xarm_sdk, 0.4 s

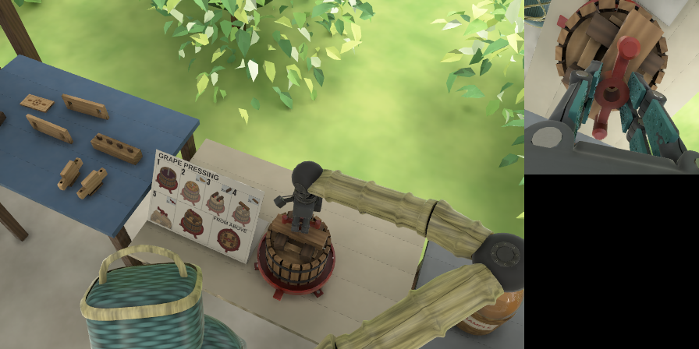R 572 -219 1043, 0 1 -100, 100 -4 0, 33. Base. Camera -107 -192 2207, 58 8 -81, 14 -99 0
arm.set_servo_cartesian([572.2, -219.2, 1043.4, 179.8, -0.4, 87.7])
arm.set_gripper_position(253)
base.move(0.0, 0.0, 0.0)

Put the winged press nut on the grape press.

arm.set_servo_cartesian([572.1, -219.6, 1033.5, 179.7, -0.5, 87.7])
arm.set_gripper_position(179)
